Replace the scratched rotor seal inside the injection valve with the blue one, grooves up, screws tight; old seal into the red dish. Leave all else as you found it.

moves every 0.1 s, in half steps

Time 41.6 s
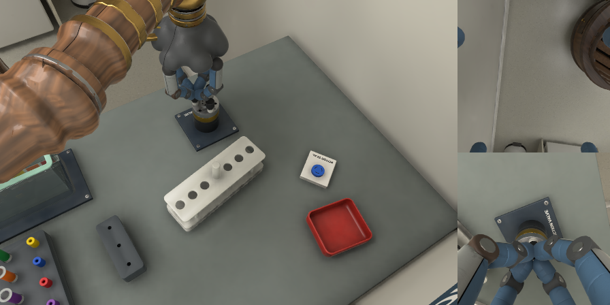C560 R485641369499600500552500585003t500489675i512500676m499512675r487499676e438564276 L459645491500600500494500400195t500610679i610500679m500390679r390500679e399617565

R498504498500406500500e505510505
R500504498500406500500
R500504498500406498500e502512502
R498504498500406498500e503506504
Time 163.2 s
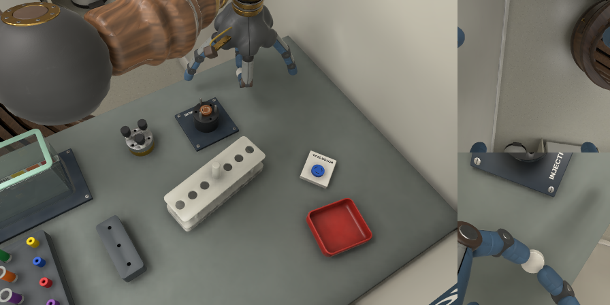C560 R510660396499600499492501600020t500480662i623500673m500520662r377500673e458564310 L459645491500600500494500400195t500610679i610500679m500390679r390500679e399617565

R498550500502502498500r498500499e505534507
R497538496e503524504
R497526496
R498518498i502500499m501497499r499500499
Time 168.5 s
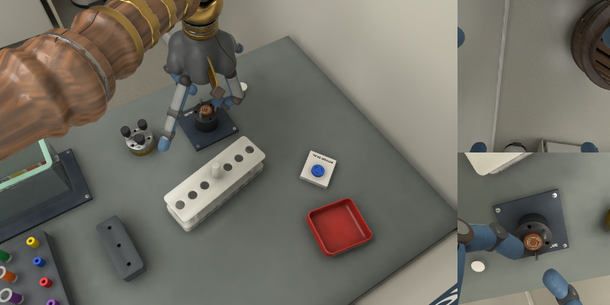C560 R490648369500600500413500550037t500472663i646500658m500528663r353500657e440557280 L459645491500600500494500400195t500610679i610500679m500390679r390500679e399617565

R498514498
R498530498
R498538498e510520508
R500536498
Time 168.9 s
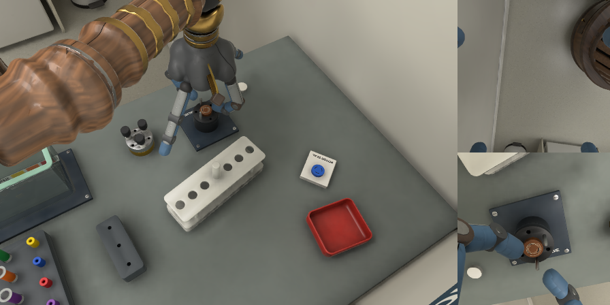C560 R490653369500600500413500550037t500472663i646500658m500528663r353500657e441560280 L459645491500600500494500400195t500610679i610500679m500390679r390500679e399617565

R498528498
R498522498
R498514498
R498510498
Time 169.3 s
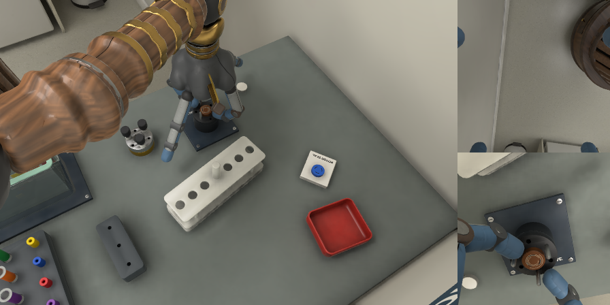C560 R490659369500600500413500550037t500472663i646500658m500528663r353500657e441563280 L459645491500600500494500400195t500610679i610500679m500390679r390500679e399617565

hold
hold
hold
Rt500505500m500495500
Rt500511500m500489500
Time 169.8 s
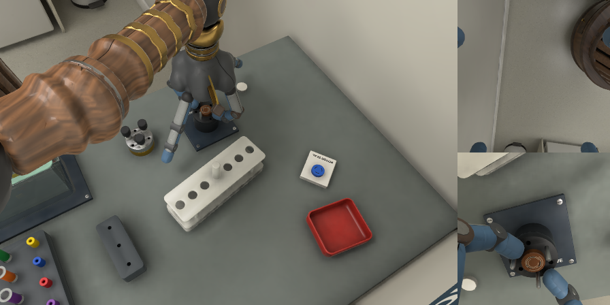C560 R490659369500600500413500550035t500473663i646500658m500528663r353500657e441563280 L459645491500600500494500400195t500610679i610500679m500390679r390500679e399617565

Rt500512500m500488500
Rt500504497i499500501m500493495r503500502
Rt500508491i496500503m500485487r507500506
Rt500514486i492500506m500477479r508500506
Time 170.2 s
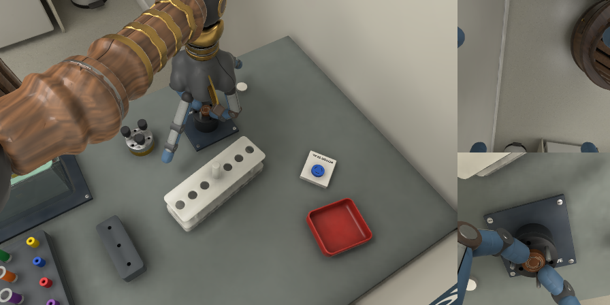C560 R490659369500600500413500550020t500480662i644500659m500520661r356500659e441563280 L459645491500600500494500400195t500610679i610500679m500390679r390500679e399617565

Rt500513490i492500507m499481485r508500506
Rt500513491i492500506m499481486r508500506
Rt500509494i492500506m500486491r508500505
Rt500508495i492500506m500489493r508500505
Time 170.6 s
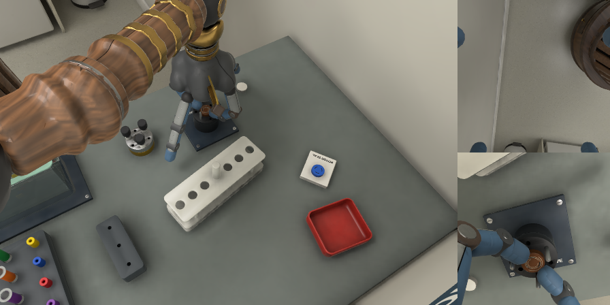C560 R490659369500600500413500550020t500480662i634500667m500520661r366500667e441563280 L459645491500600500494500400195t500610679i610500679m500390679r390500679e399617565

Ri492500505r508500505
Ri492500505r508500504
Rt500510493i495500503m500486490r507500504
Rt500512492i495500503m500483488r506500504
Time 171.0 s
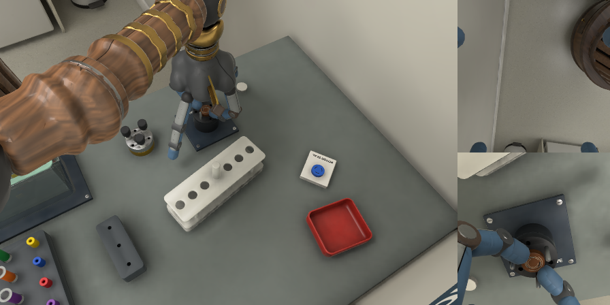C560 R490659369500600500413500550020t500480662i626500673m500520661r376500672e441563280 L459645491500600500494500400195t500610679i610500679m500390679r390500679e399617565

Rt500513490m500480485r504500503
Rt500515489m500478483r505500503
Rt500517487m500475480r506500503
R498498498t500518486m500474479
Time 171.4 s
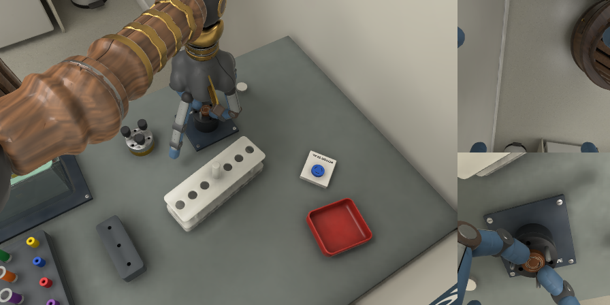C560 R490659369500600500413500550020t500480662i622500675m500520662r381500676e441563280 L459645491500600500494500400195t500610679i610500679m500390679r390500679e399617565

R498496498i499500500m500473478
hold
R498494500t500517486i498500500m501475479r502500501
Rt500514489i495500502m501480484r504500502
R498492500t500512491i494500502m501482487
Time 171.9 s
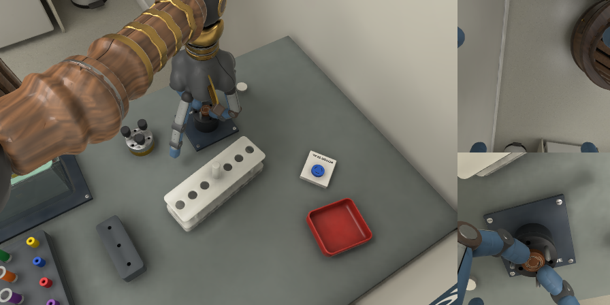C560 R490659369500600500413500550019t500480662i619500675m500520662r385500677e441563280 L459645491500600500494500400195t500610679i610500679m500390679r390500679e399617565

Rt500514489i495500502m501479484r501500500
R498492498t500516487m501477481r499500499
R498492498t500518485m501474478r498500499
R498490498t500519484i501500500m501473476
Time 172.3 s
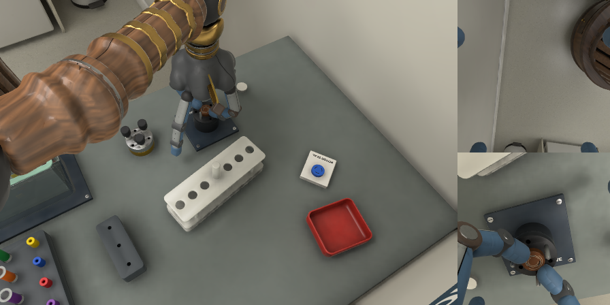C560 R490658369500600500413500550019t500480663i615500677m500519663r386500678e441563280 L459645491500600500494500400195t500610679i610500679m500390679r390500679e399617565

Rt500520484i501500500m501472476
R498490498
R498490500t500519484m501472477
Rt500518485m501473478
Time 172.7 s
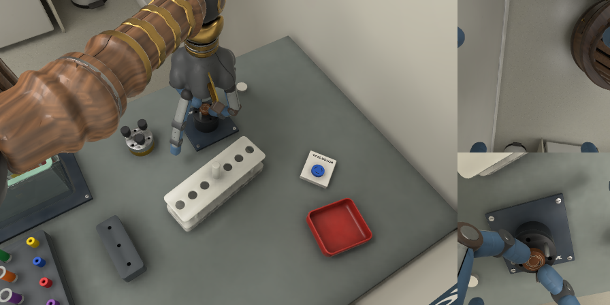C560 R490657369500600500413500550019t500481663i616500677m500520663r385500677e441562280 L459645491500600500494500400195t500610679i610500679m500390679r390500679e399617565

Rt500516486i499500500m501476480
Rt500513490i496500501m501481486r503500501
R500498498t500509493i494500502m501486491r506500502
Rt500508494i497500501m501488492r503500501
R498496498t500506495i501500500m501490494r499500500
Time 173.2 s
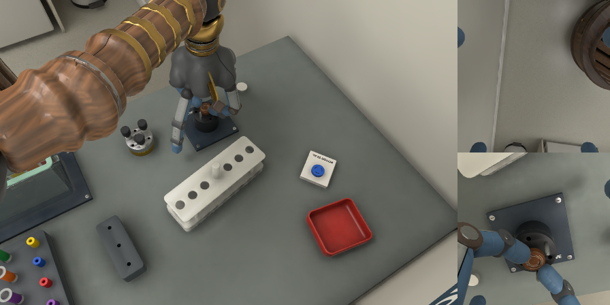C560 R490657369500600500413500550019t500481663i611500679m500520664r389500679e441562280 L459645491500600500494500400195t500610679i610500679m500390679r390500679e399617565

R498494498i503500499m501491494r497500499
R498488498t500505496i503500499m500492495r497500499
R498482498m500493495
R498476498t500504497i502500499r498500499e501482506
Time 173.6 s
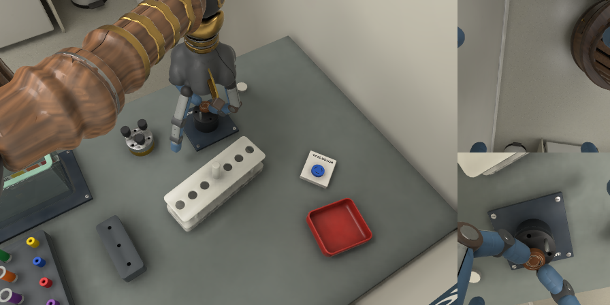C560 R490654369500600500413500550019t500481663i614500678m500520664r386500678e441561280 L459645491500600500494500400195t500610679i610500679m500390679r390500679e399617565

R498468498i503500499r498500499
R498472498i503500498m501494496r497500499
R498486498i504500498r496500498
Ri504500498r496500498
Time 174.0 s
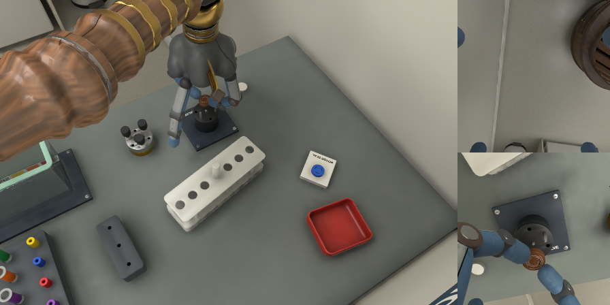C560 R490650369500600500413500550019t500481663i617500676m500520664r383500676e440557280 L459645491500600500494500400195t500610679i610500679m500390679r390500679e399617565

Rt500503498r496500498
Ri503500499
R501490496500506500500i504500498m500495497r496500498
R510478488500516500500t500502498i505500497m500496497r495500497
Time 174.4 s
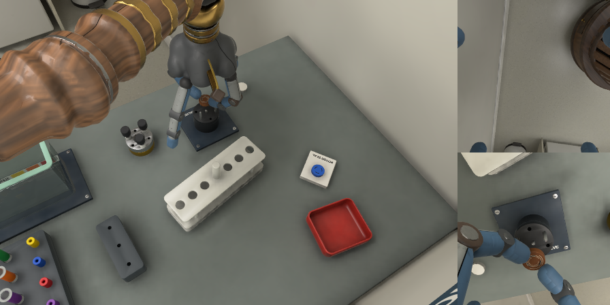C560 R490649369500600500414500551019t500481663i621500674m500520664r379500674e440557280 L459645491500600500494500400195t500610679i610500679m500390679r390500679e399617565

R524474473500534500500i507500496r493500496
R541480458500556500500i507500496r493500496e493490493
R554488448500570500500e495490497
R557494443500574500500e498494498
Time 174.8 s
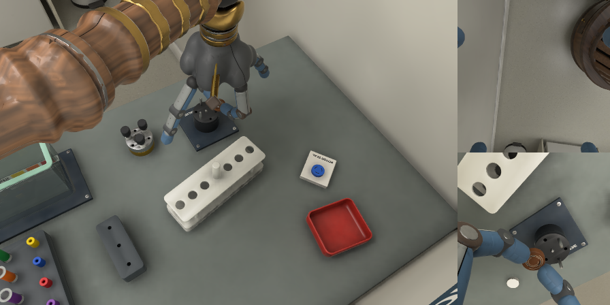C560 R499645361499600500440500580019t500480663i629500670m500520663r371500670e438554278 L459645491500600500494500400195t500610679i610500679m500390679r390500679e399617565

R557498443500576498500t500503498e500500500
R557498443500576498500i499500501m501495497r501500501e502504502
R557498443500576498500i498500502r502500502e505502505
R557498443500576498500i497500502r503500502e508500509
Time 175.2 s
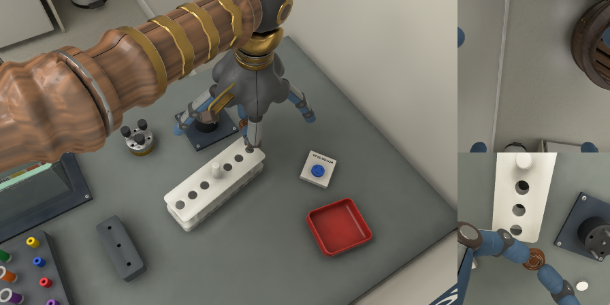C560 R512645348499600500495500600019t500480663i629500670m501520663r371500670e438554278 L459645491500600500494500400195t500610679i610500679m500390679r390500679e399617565

R557498445500576500500i497500502m500495497e510502512
R557498445500576500500i499500500
R557498445498576498500i499500500r501500500
R555498443498576498500e515508518
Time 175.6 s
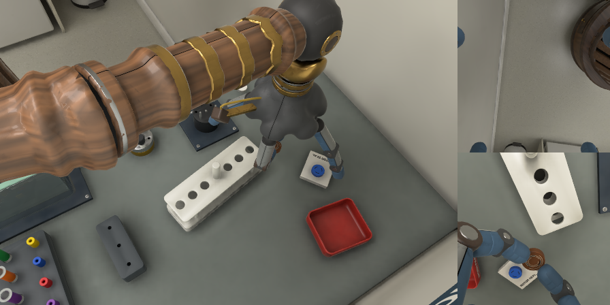C560 R525645336499600500551500586019t500480663i626500672m500520663r374500672e440555280 L459645491500600500494500400195t500610679i610500679m500390679r390500679e399617565

R555498445500576498500e518506521
R557498445500576498500e521510525
R557498445500576498500e523514528
R555500443498576498500e526518532
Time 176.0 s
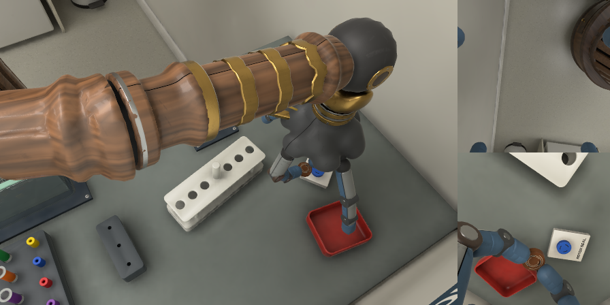C560 R538644324499600501591501543019t500480663i626500672m500520663r375500672e443556284 L459645491500600500494500400195t500610679i610500679m500390679r390500679e399617565

R555500443498576498500e529520537
R558500447500576498500e530524543
R556504447500574498500e534526551
R552512448498570498500
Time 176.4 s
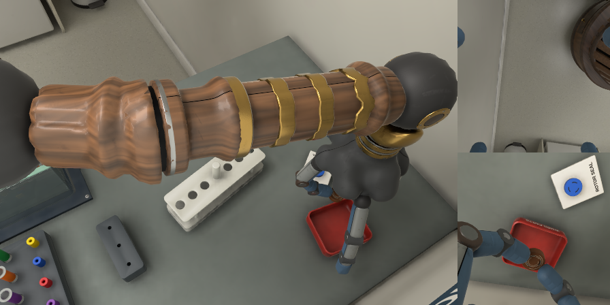C560 R551645312499600501599501485019t500480663i626500672m500520663r375500672e449560293 L459645491500600500494500400195t500610679i610500679m500390679r390500679e399617565

R540522460498556498500
R520530478498532498500
R506526491498512498500
hold
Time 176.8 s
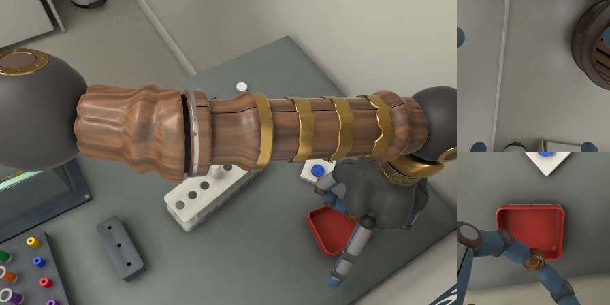C560 R557651306499600501591501458019t500480663i626500672m500520663r375500672e454567300 L459645491500600500494500400195t500610679i610500679m500390679r390500679e399617565

Rt500502499i502500499m501496498r498500499
Ri504500498r496500498
R496500501500500498500r496500498
Ri503500498r496500498
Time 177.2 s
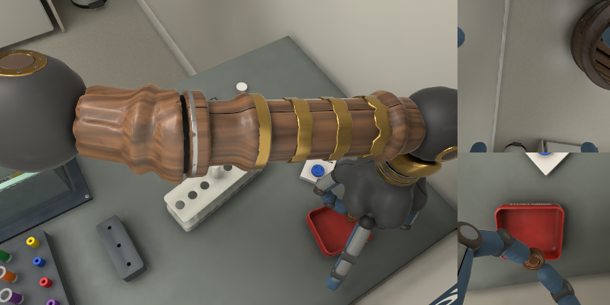C560 R557651306500600500591500458019t500480663i629500670m501519663r371500670e453567299 L459645491500600500494500400195t500610679i610500679m500390679r390500679e399617565

R498498498
R496506499
R494522499
R492538499
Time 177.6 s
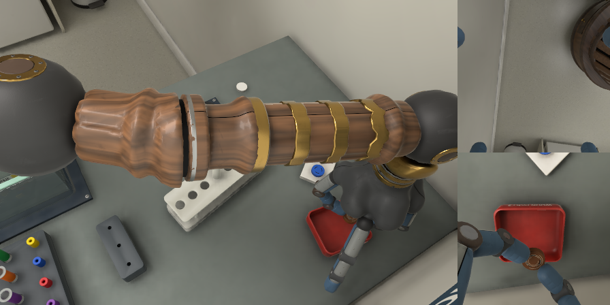C560 R557653306500600500591500458019t500480663i630500669m501519663r369500669e453568299 L459645491500600500494500400195t500610679i610500679m500390679r390500679e399617565

R490548500
R492548499500498500500
R494540499e506524513
R496528499
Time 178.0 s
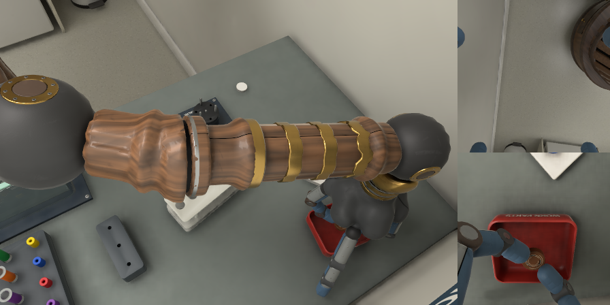C560 R556664306499600500591501458019t500480663i630500669m501519663r369500669e453573298 L459645491500600500494500400195t500610679i610500679m500390679r390500679e399617565

R496518499
R496514501
R496510501
R496506501
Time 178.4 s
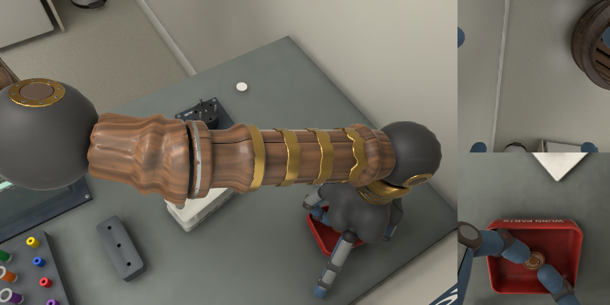C560 R556668306500600500591500458019t500480663i630500669m501519663r369500669e453575299 L459645491500600500494500400195t500610679i610500679m500390679r390500679e399617565

R498502498
hold
hold
hold
hold
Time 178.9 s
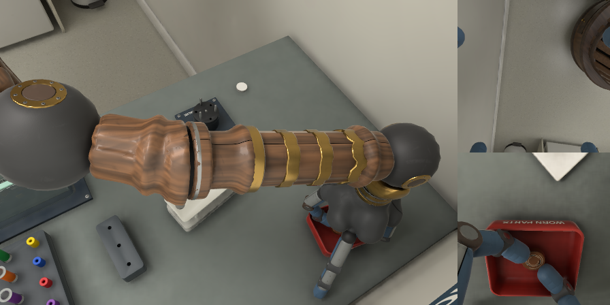C560 R556668306500600500591500458019t500480663i630500669m501519663r369500669e454576299 L459645491500600500494500400195t500610679i610500679m500390679r390500679e399617565

Ri501500499m499497497
R496496501
hold
hold
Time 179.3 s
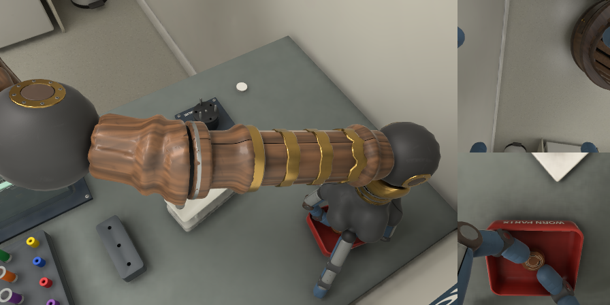C560 R556668306500600500591500458019t500480663i631500668m500519663r369500669e453576299 L459645491500600500494500400195t500610679i610500679m500390679r390500679e399617565

hold
Rt500501499m500498499
Rt500499500m500500501
Rm500501500
Rt500498500m500502500
Rt500497500m500503500
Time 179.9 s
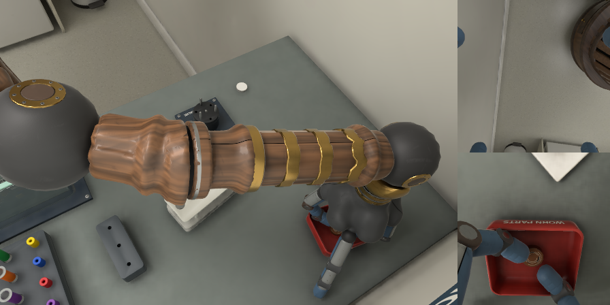C560 R556668306500600500591500458021t500479663i631500668m500520663r369500669e453576299 L459645491500600500494500400195t500610679i610500679m500390679r390500679e399617565

Rm500503500
Rt500498500
hold
R496496499
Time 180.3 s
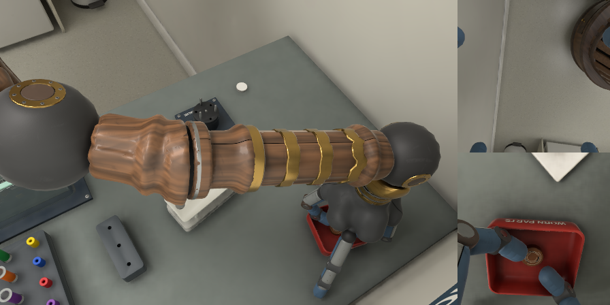C560 R556668306500600500591500458026t500476663i631500668m500523663r369500669e454576299 L459645491500600500494500400195t500610679i610500679m500390679r390500679e399617565

R496490499
R496482499i505500497r495500497
R496476501i509500494r490500493
R496468501i510500493r489500492
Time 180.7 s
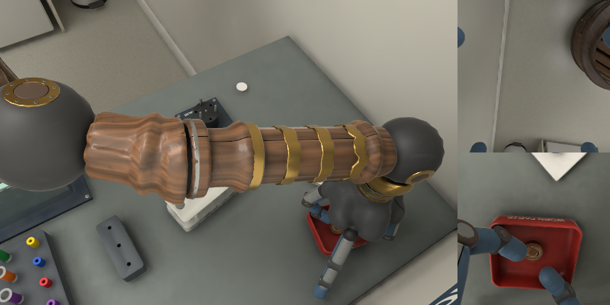C560 R556665306500600500591500459027t500476663i635500666m500523663r364500666e453574298 L459645491500600500494500400195t500610679i610500679m500390679r390500679e399617565

R498458498i509500493r493500494
R497452496i507500495r495500496
R496450499r495500496e506476511
R496462501
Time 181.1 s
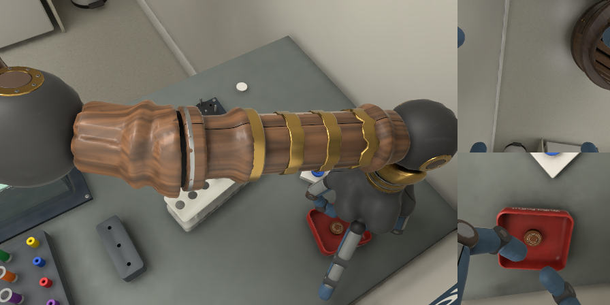C560 R556655306500600500591500458027t500476663i645500658m500523663r357500660e452568297 L459645491500600500494500400195t500610679i610500679m500390679r390500679e399617565

R498480500i501500499
R498496498r498500498
hold
hold
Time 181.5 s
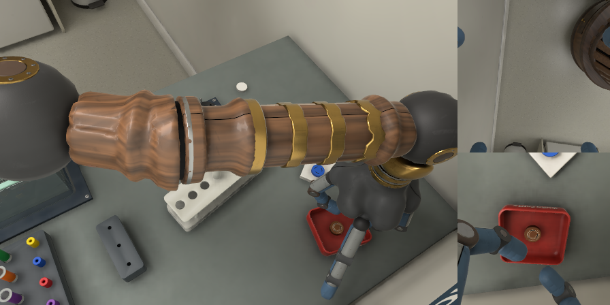C560 R556653306500600500591500458027t500476663i646500658m500523663r356500660e452567297 L459645491500600500494500400195t500610679i610500679m500390679r390500679e399617565

R493500516500480500500t500495500m500505500r497500497
R488502535500458500500
R486504547500444500500
R487506553500436500500e504502511
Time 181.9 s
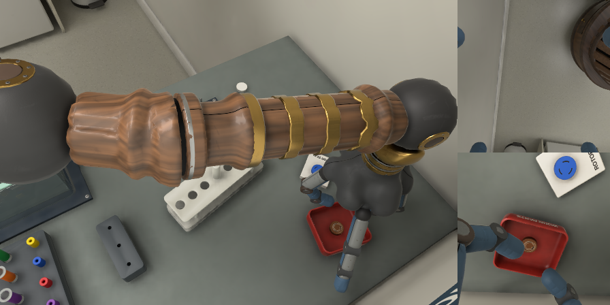C560 R554654313500600500599500484036t500472663i646500657m500527663r357500660e452567296 L459645491500600500494500400195t500610679i610500679m500390679r390500679e399617565

R486506555502432500500m500501500e506504511
R486506557502430500500e506504513
R484506556500430500500
R486504555500432500500
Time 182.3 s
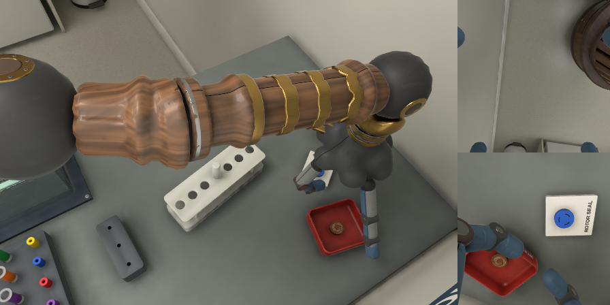C560 R552655325500600500593500537037t500471663i646500657m500528663r357500660e452566297 L459645491500600500494500400195t500610679i610500679m500390679r390500679e399617565

R486506549500440500500
R487504543500448500500e509508517
R489504530500458502500e507504519
R492502522500470502500
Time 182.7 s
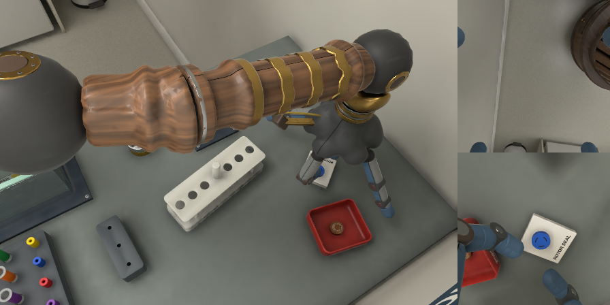C560 R550657335499600500570501571037t500471663i646500657m500528663r357500660e453566299 L459645491500600500494500400195t500610679i610500679m500390679r390500679e399617565

R494500511502486500500
hold
R498498498500500500500
hold
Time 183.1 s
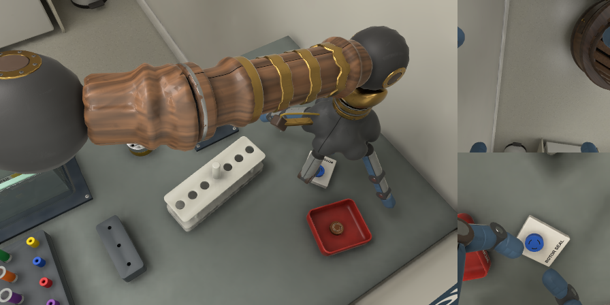C560 R549657337499600500565500576037t500471663i646500657m500528663r357500660e453567299 L459645491500600500494500400195t500610679i610500679m500390679r390500679e399617565

R498502498
R498514498
R498528498
R500536500
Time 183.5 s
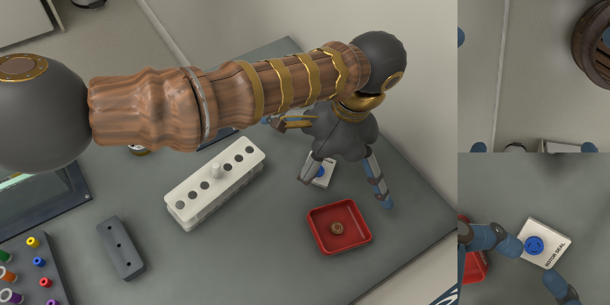C560 R549660337499600500565501576037t500471663i646500657m500528663r357500660e454569300 L459645491500600500494500400195t500610679i610500679m500390679r390500679e399617565

R500536500
R498528500
R498520498
R498512498
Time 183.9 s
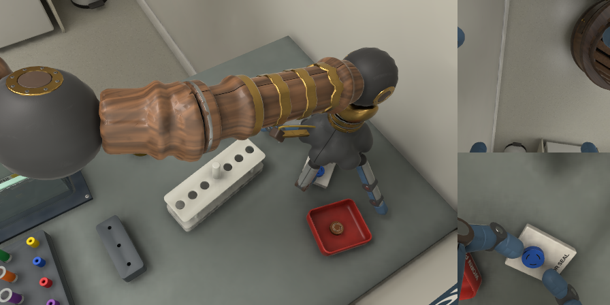C560 R550667337499600500565501576037t500471663i646500657m500528663r357500660e454573301 L459645491500600500494500400195t500610679i610500679m500390679r390500679e399617565

R498510498
hold
hold
hold
Rt500506500m500494500r497500497
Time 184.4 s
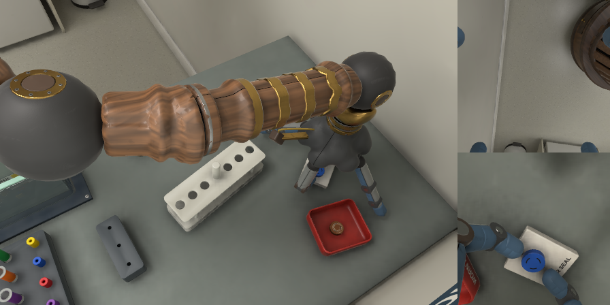C560 R550668337499600500565501576037t500471663i646500657m500528663r357500660e454574301 L459645491500600500494500400195t500610679i610500679m500390679r390500679e399617565

Rt500512500m500489500
Rt500507500m500494500
Rt500503498i498500502m500496497r498500498
Rt500503496i493500506m500493494r501500501
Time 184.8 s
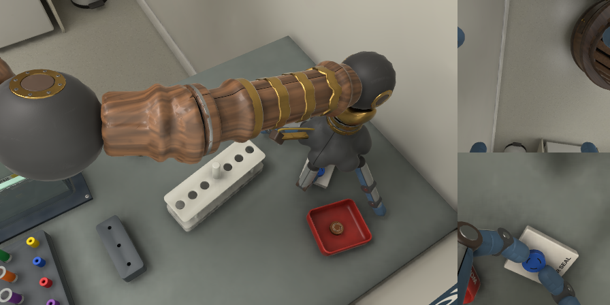C560 R550668337499600500565501576022t500479663i646500658m500522663r357500661e454574301 L459645491500600500494500400195t500610679i610500679m500390679r390500679e399617565

Rt500506495m500490493r505500504
Rt500504497i492500506m500493496r508500506
Rt500502499i492500506m500495498
Rt500503498i492500506r506500504
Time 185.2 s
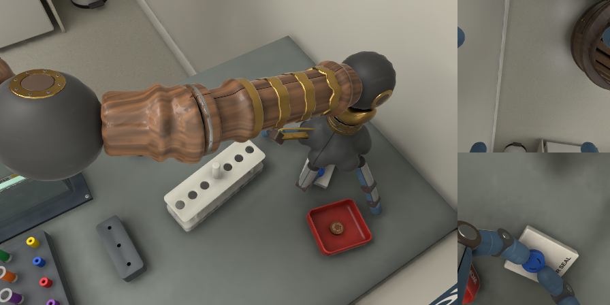C560 R550668337499600500565501576020t500480662i637500665m500520662r365500666e454574301 L459645491500600500494500400195t500610679i610500679m500390679r390500679e399617565

Ri492500505m500494497r507500505
Rt500504498i492500505r507500505
Ri493500504r506500504
Ri493500504r502500501
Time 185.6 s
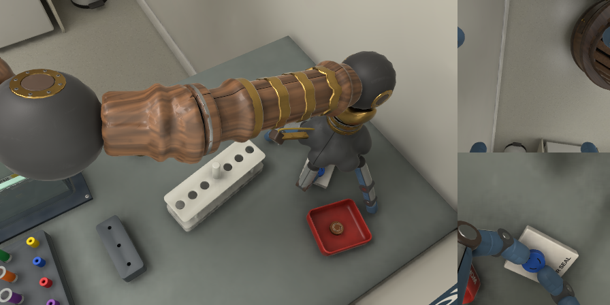C560 R550668337499600500565501576020t500480662i627500671m500520662r372500671e454574301 L459645491500600500494500400195t500610679i610500679m500390679r390500679e399617565

R498496498i493500504m501492496r501500500e503498508
R498490498t500505497i494500503m501491495r502500501e504494509
R498482498i494500503r505500502
R498478498t500506496i495500502r506500503
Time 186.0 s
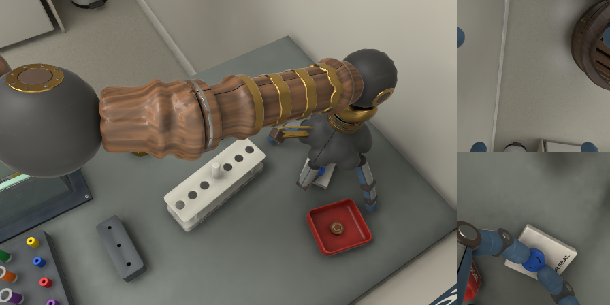C560 R550667337499600500565501576020t500480662i620500675m500520662r375500673e454572301 L459645491500600500494500400195t500610679i610500679m500390679r390500679e399617565

R498472498
R498470498m500491495r506500503
R498480498
hold
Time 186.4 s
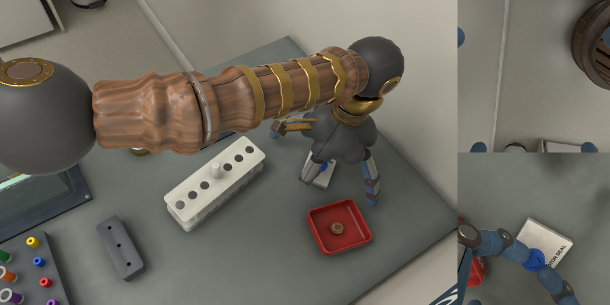C560 R550661337499600500565501576020t500480663i616500676m500519662r382500676e454570300 L459645491500600500494500400195t500610679i610500679m500390679r390500679e399617565

hold
hold
R498498498
R498488498
R498472498
